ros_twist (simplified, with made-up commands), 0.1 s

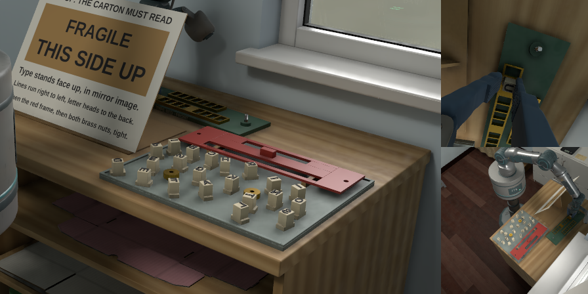R 646 301 34, 1 0 -100, 97 23 0, 25. Base. Camera -241 -1151 576, 56 74 -37, 81 -58 6

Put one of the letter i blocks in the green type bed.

twist: {linear: {x: 0.001, y: 0.000, z: 0.067}, angular: {x: 0.00, y: 0.00, z: 0.00}}
gripper: {position: 0.025}
cmd_vel: {linear: {x: 0.000, y: 0.000}, angular: {z: 0.00}}
